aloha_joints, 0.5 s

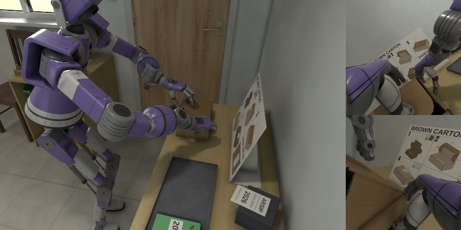R joints 87 41 -97 88 22 -22 84, 590 -83 62, 15 38 -91, 96 18 23, 56, tips 15 12 124, 21 83 126, 4 82 125, -13 82 122. L joints 67 37 -73 120 -3 -60 66, 509 -1 156, 45 -18 -88, -81 34 -48, 58, tips 15 -9 124, 21 -83 126, 4 -82 125, -12 -83 121. Torso joints 470. Base. Camera 462 -975 774, -1 82 -57, 100 1 0
[1.176, 0.642, -1.274, 2.095, -0.044, -1.053, 1.157, 0.61, 0.015, -0.009, 0.124, 0.021, -0.083, 0.126, 0.004, -0.082, 0.125, -0.012, -0.083, 0.121, 1.520, 0.723, -1.694, 1.535, 0.388, -0.387, 1.471, 0.58, 0.015, 0.012, 0.124, 0.021, 0.083, 0.126, 0.004, 0.082, 0.125, -0.013, 0.082, 0.122, 0.470, 0.000, 0.000, 0.000]

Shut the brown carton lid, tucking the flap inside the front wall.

[1.105, 0.621, -1.272, 2.013, -0.166, -0.969, 1.200, 0.57, 0.014, -0.013, 0.124, 0.021, -0.083, 0.126, 0.004, -0.082, 0.125, -0.012, -0.083, 0.121, 1.520, 0.722, -1.694, 1.535, 0.388, -0.387, 1.470, 0.58, 0.015, 0.012, 0.124, 0.021, 0.081, 0.126, 0.004, 0.082, 0.125, -0.013, 0.083, 0.122, 0.470, 0.000, 0.000, 0.000]
